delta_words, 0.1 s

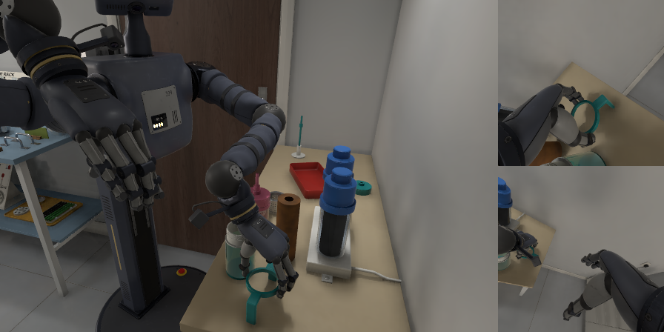R -165 190 355, 0 100 0, 86 0 -52, 96, tips 15 -12 123, 21 106 124, 4 106 125, -13 107 122, -28 104 102. L 37 468 456, 0 100 1, -85 0 53, 68, tips 15 -4 124, 24 -87 125, 6 -86 126, -10 -40 66, -21 -39 59. Base. Camera 524, 1 42 91, 100 -1 0

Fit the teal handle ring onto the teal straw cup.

R right 0 L up 1 close 16t500488500i500505500m500504499r500500498l501500498 B500500500
